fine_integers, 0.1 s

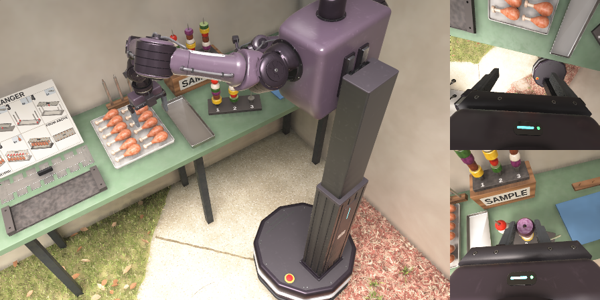R 531 -11 227, 67 -22 -71, -31 -95 0, 40. L 452 430 293, 0 0 -100, 0 -100 0, 110. Base. Camera -533 803 1245, 54 -37 -76, -63 -77 -7
53098,-1113,22723,27576,-4400,11456,3954,45173,43011,29297,31397,0,-30,11000,0,0,0

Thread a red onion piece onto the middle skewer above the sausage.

53410,-1253,20836,27583,-4402,11466,3165,45188,43027,29284,31403,-2,-32,11000,2,-3,-4
